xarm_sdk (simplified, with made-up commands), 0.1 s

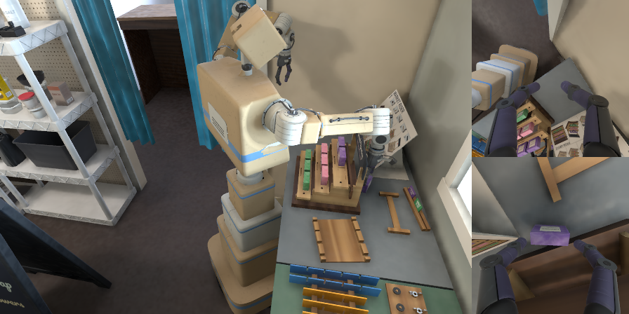R 473 -267 871, 0 0 -100, -88 -47 0, 79, tips 0 -48 147, 0 48 147. L 376 318 1136, -1 4 -100, 94 33 0, 34, tips 0 26 146, 0 -25 147. Base. Camera -405 -902 1813, 28 72 -64, 91 -42 -8
right.set_servo_cartesian([472.8, -266.6, 870.7, -179.8, -0.1, -62.1])
right.set_gripper_position(535)
right.move_thumb(0.0, -48.3, 146.5)
right.move_index(0.0, 47.7, 146.8)
left.set_servo_cartesian([376.2, 318.3, 1136.2, 179.8, -2.1, 109.5])
left.set_gripper_position(231)
left.move_thumb(0.0, 25.7, 146.4)
left.move_index(0.0, -25.2, 147.0)
base.move(0.0, 0.0, 0.0)

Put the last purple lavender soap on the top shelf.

right.set_servo_cartesian([472.1, -266.4, 880.3, -179.9, 0.0, -62.1])
right.set_gripper_position(537)
right.move_thumb(0.0, -48.8, 146.5)
right.move_index(0.0, 47.6, 146.8)
